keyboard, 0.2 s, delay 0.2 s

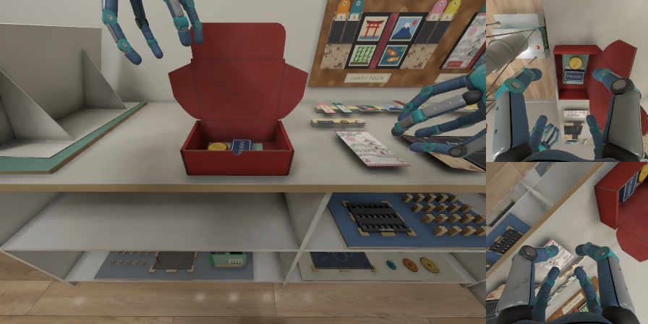R 278 123 239, -24 80 54, -5 -57 82, 38, tips 0 -26 123, 26 0 123, 0 26 123, -26 0 123. L -119 12 318, 27 96 0, -68 19 71, 100, tips 0 56 123, 56 0 123, 0 -57 123, -56 0 123. Base. Head 0 38. Camera 1057, 0 62 79, 100 0 0

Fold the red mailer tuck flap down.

L> a18 f2 w19 l5 x23 thumb 0 -4 0 index -5 0 0 middle 0 5 0 ring 5 0 0
